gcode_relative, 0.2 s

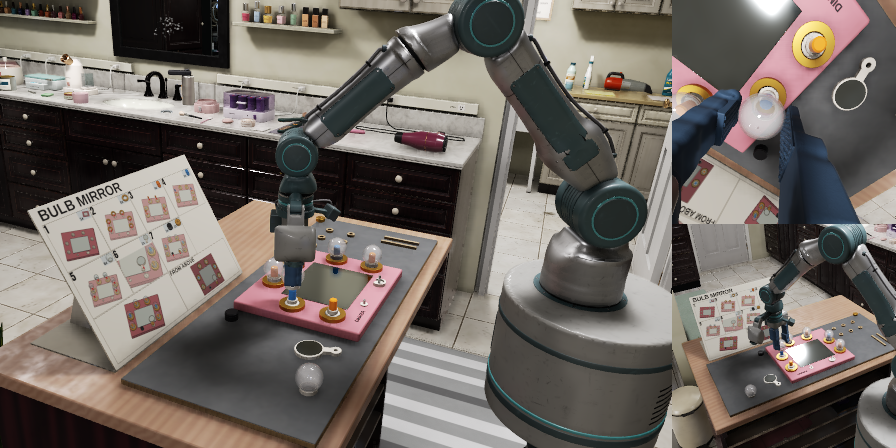R 412 417 109, 0 0 -100, -76 65 0, 44. Base. Camera -321 1061 609, 65 -67 -37, -70 -71 6

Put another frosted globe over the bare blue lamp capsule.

G91 G1 X0.2 Y-0.2 Z-9.4 A0.0 B0.0 C0.0 S34.3
